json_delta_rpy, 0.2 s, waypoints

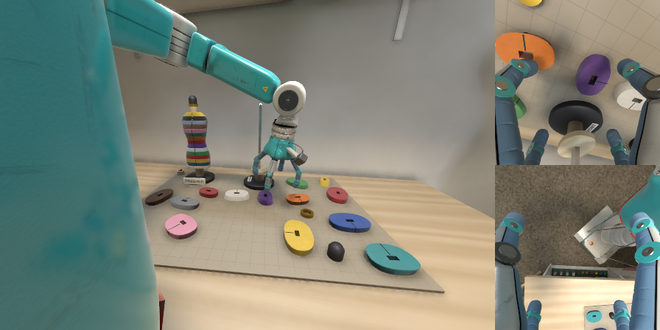R 311 -221 439, -28 -20 -94, -9 98 -19, 126, tips 0 -73 123, 72 0 123, 0 72 123, -72 0 123. L 444 398 80, 6 22 -97, -87 -47 -16, 104, tips 0 59 123, 59 0 123, 0 -58 124, -58 0 124. Base. Head 56 18. Camera 129 77 262, 54 78 -31, 82 -57 0

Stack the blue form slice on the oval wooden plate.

{"right": {"position": {"x": 0.6, "y": -0.3, "z": -0.3}}, "left": {"position": {"x": 16.3, "y": -52.9, "z": -3.5}, "rotation": {"roll": -3.2, "pitch": 1.0, "yaw": 18.0}, "thumb": {"thumb_x": 0.0, "thumb_y": 0.2, "thumb_z": 0.0}, "index": {"index_x": 0.2, "index_y": 0.0, "index_z": -0.1}, "middle": {"middle_x": 0.0, "middle_y": -0.4, "middle_z": -0.1}, "ring": {"ring_x": 0.0, "ring_y": 0.0, "ring_z": -0.1}}, "base": {"forward": -0.1, "left": 0.0, "turn_left": 0.0}, "head": {"pan": -0.2, "tilt": 0.1}}
